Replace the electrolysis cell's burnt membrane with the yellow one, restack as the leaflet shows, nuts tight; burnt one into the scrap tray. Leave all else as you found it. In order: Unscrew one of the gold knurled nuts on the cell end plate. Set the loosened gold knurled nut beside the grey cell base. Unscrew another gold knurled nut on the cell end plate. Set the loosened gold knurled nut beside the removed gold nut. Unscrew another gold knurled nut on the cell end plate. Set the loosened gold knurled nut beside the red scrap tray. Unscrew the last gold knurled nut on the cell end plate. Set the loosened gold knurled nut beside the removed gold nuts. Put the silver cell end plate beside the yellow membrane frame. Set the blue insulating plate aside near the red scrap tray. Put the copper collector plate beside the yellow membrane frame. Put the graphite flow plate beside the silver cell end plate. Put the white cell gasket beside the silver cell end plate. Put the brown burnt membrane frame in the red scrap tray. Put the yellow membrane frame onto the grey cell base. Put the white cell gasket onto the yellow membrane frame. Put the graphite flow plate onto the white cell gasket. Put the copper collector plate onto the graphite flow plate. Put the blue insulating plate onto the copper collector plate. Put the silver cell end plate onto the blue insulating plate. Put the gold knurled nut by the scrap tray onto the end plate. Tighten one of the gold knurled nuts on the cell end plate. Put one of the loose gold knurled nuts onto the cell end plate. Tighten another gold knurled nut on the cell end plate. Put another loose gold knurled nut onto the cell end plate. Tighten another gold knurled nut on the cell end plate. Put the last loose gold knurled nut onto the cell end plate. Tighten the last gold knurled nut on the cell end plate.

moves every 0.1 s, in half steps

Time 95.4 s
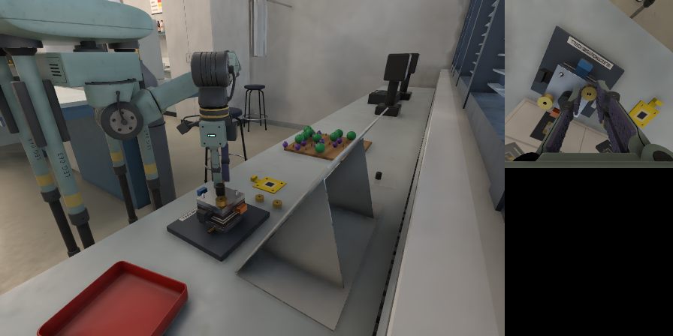C525 R482570383500600500495500600024e477513473

R500500500500382500500e500500500
R500500500500384500500e500498500
R500500500500384500500e502506500
R500500500500384500500e498496501
R500500500500380500500e498496500
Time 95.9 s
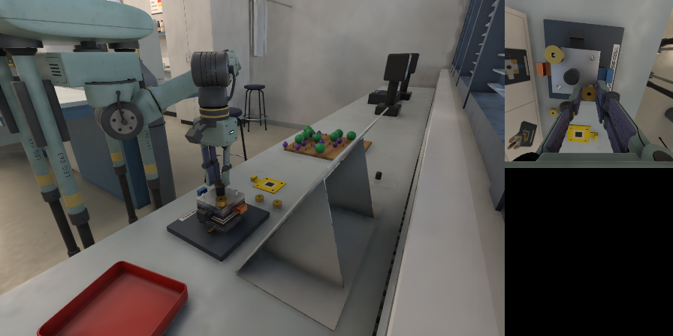C525 R482570383500600500408500540024e476512473

R500500500500382500500e498496501
R500500500500384500500e502506500
R500500500500386500500e502504500
R500500500500392500500e502504500
R500500500500432500500
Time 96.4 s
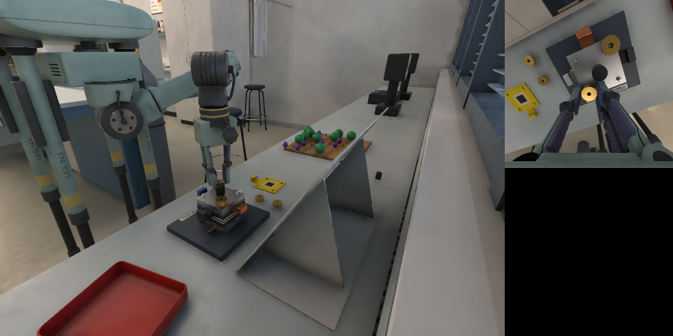C525 R482570383500600500419500442024e476513473

hold
R500500500500496500500
hold
R500500500500508500510
R500500500500550500505
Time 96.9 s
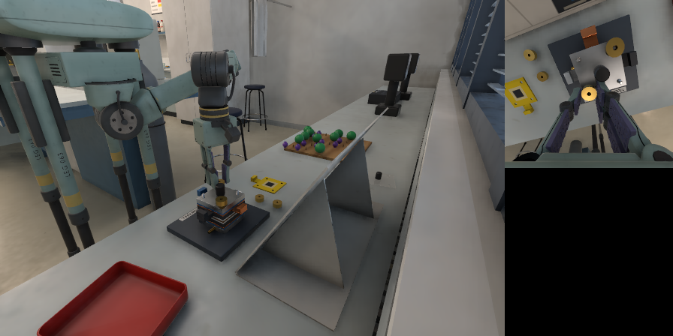C525 R482570383500600500418500443026e476512473

R500500500500594500500
R500500498500614500500
R500500498500616500500
R500500500500618500500e514536495
R500502500500618500500e504514499
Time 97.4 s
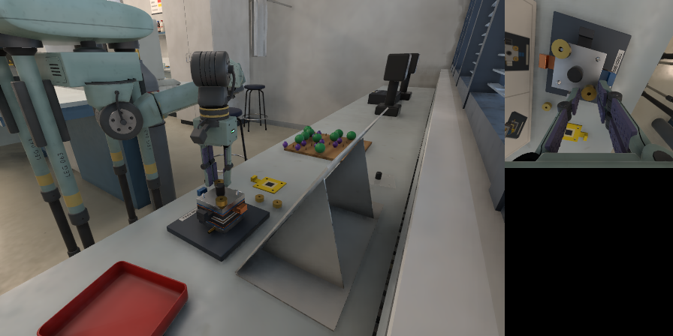C525 R482570383500600500411500545030e481524472

R500500500500618500500e500500500
R500500500500616500500e500498500
R500500500500618500500e500498500
R498502500500616500500e500500498
R498500500500616500500e500500498
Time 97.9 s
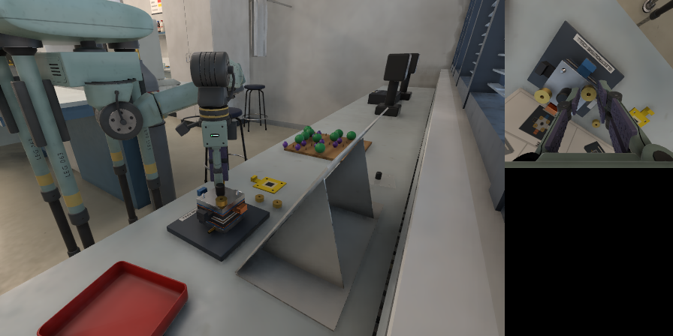C525 R481570383500600500501500600030e481524472

R500500500500616500500e500500500
R500500500500618500500e500500500
R500500500500616500500e500500500
R500500500500616500500
R500500500500600500492e510528494
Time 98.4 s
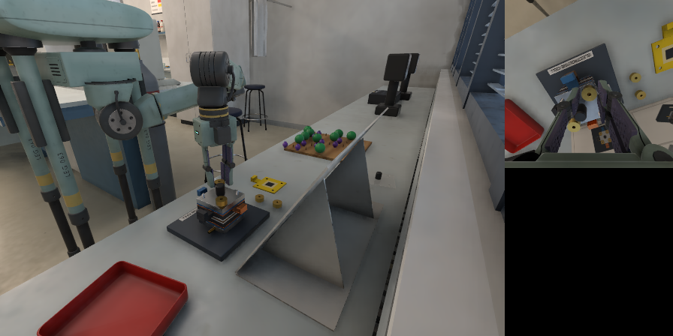C525 R481570383500600500589500545030e481526472

R500500500500518500500
R500500500500430500500
R500500500500390500500
R500500500500384500500
R500500500502380500496e481444504
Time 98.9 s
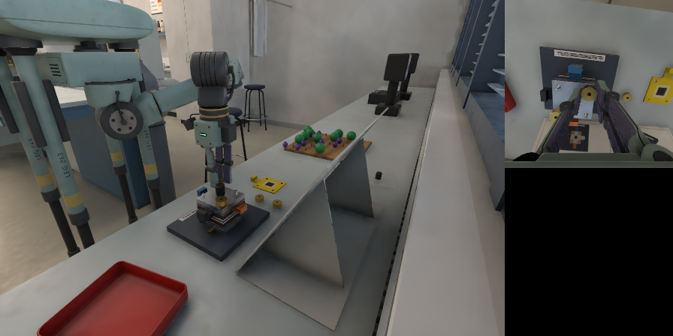C525 R482570383500600500539500592024e479520473

R500500500502382500500
R500500500500382500500e487472501
R500500500500382500500e494488501
R500500500500384500500e500502500
R500500500500384500500e496492501
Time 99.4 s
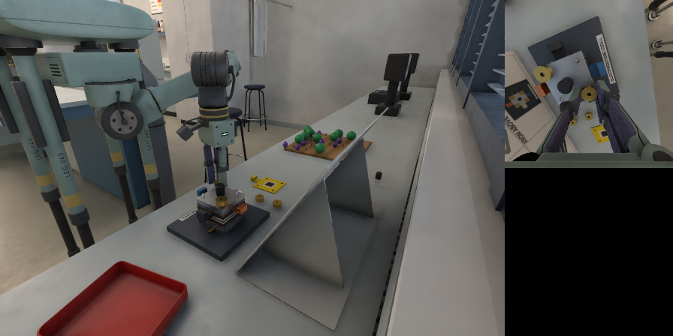C525 R482570383500600500434500575024e476513473

R500500500500382500500e500498500
R500500500500384500500e500500500
R500500500500384500500e500500500
R500500500500384500500e502504500
R500500502500382500500e498496501
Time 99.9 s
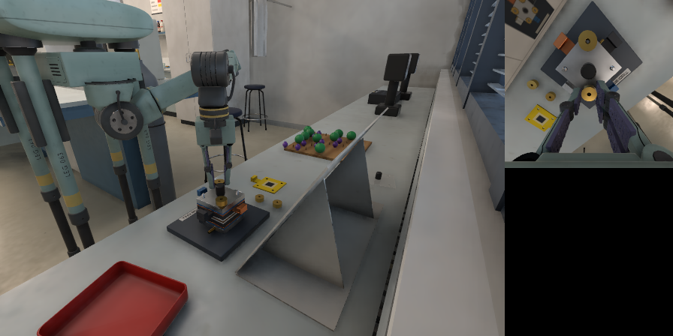C525 R482570383500600500403500474024e476512473

R500500500500400500510e504510501
R500500500500484500505e516540500
R500500500500568500500
R500500500500610500500
R500500500500618500500
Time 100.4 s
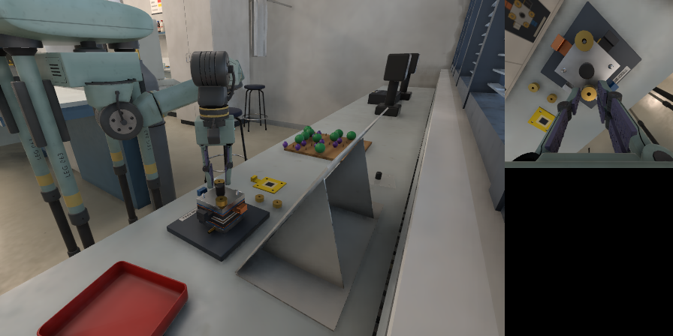C525 R482570383500600500400500503029e480521473

R500500500500618500500e507516496
R500500500500614500500e503504497
R500500500500616500500e499494498
R500502498500618500500e503506497
R500500500500618500500e500498500
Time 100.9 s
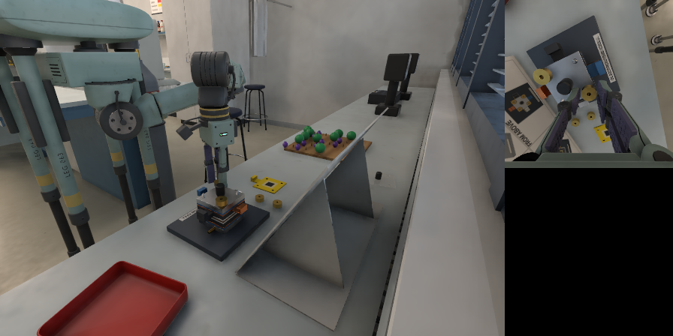C525 R482570383500600500459500591029e481524472

R498500500500614500500e502504500
R500500500500614500500e498494500
R500500500500616500500e500500500
R500500500500616500500e498492501
R498500500500616500500
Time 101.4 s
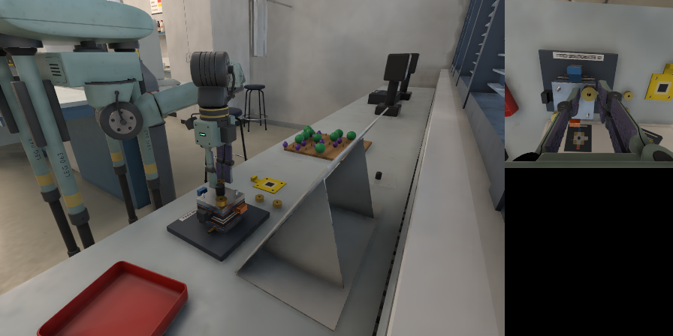C525 R482570383500600500562500579029e481523472

R500500500500616500500e511532496
R500502500500602500492
R500502500500520500500
R500500500500432500500
R500498500500390500500
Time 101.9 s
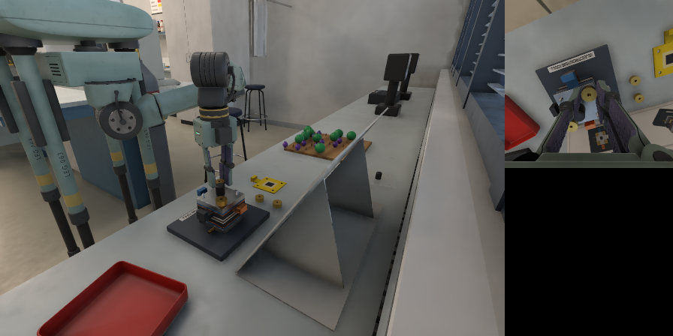C525 R481570383500600500574500567024e482527472

R500498500500384500500e480444508
R500498500500382500496
R500498500500384500500
R500498500500382500500
R500498500500382500500e492480500
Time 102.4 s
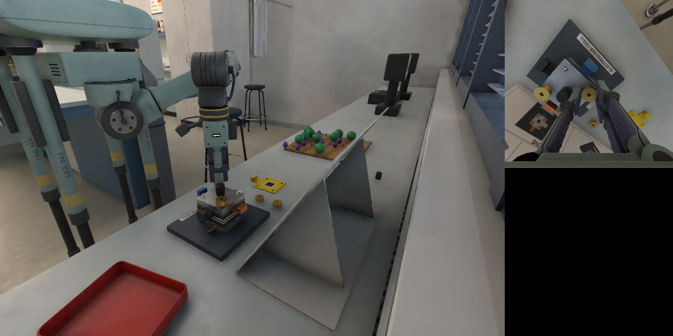C525 R481570383500600500473500596024e476513474

R500498500500384500500e500502498
R502498500500382500500e500500498
R500498500500382500500e498494500
R500498500500382500500e498494500
R500498502500380500500e500502500
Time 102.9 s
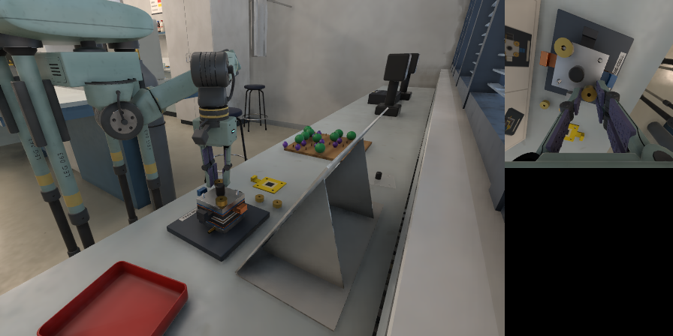C525 R482570383500600500402500518024e476512473

R500498502500384500500e498496501
R500498502500384502500e500502500
R500498502500392502500e496494501
R500498502500432500500
hold
